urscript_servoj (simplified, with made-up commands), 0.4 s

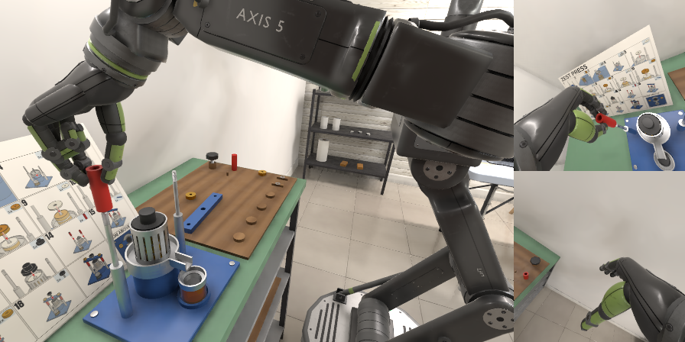R joints 119 43 -85 87 -96 89 -137, 548 -220 415, 0 0 -100, 100 0 0, 96, tips 15 -12 123, 21 106 124, 4 106 125, -13 107 122, -28 104 102. L joints 115 81 -101 76 81 -68 16, 492 599 267, 1 0 -100, -94 -34 -1, 12, tips 14 -33 124, 24 -60 126, 6 -59 126, -10 -43 56, -22 -42 51. Torso joints 455. Base. Camera 193 816 416, 32 -85 -41, -93 -37 4
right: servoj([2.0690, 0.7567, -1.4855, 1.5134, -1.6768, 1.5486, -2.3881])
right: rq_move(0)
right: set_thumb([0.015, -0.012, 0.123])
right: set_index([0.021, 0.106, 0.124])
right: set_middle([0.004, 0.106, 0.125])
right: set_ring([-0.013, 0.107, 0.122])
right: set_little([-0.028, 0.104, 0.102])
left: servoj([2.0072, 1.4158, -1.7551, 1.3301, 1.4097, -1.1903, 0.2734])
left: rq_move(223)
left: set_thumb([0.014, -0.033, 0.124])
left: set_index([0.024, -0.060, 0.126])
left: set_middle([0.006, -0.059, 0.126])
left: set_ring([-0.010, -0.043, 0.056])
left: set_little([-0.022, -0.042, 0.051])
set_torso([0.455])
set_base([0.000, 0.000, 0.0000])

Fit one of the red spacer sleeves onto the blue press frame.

left: servoj([1.9907, 1.4217, -1.7594, 1.3375, 1.4093, -1.1690, 0.2791])
left: rq_move(255)
left: set_thumb([0.015, -0.042, 0.122])
left: set_index([0.022, -0.053, 0.124])
left: set_middle([0.006, -0.055, 0.124])
left: set_little([-0.021, -0.041, 0.051])
set_base([0.000, 0.000, -0.0003])
